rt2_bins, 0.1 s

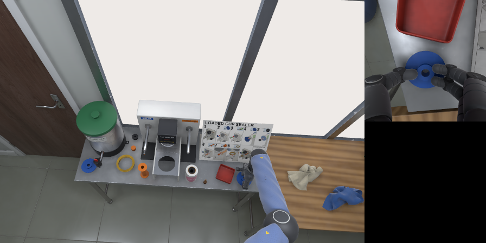R 803 -684 3, 0 0 -100, 98 -17 0, 29, tips 0 -28 158, 15 24 160, -15 24 160. Base. Camera 290 -282 1550, 50 1 -86, 6 -100 3

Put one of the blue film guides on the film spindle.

0 128 127 130 128 128 128 231 128 128 128 128 128 128 128 128 128 128 128 128
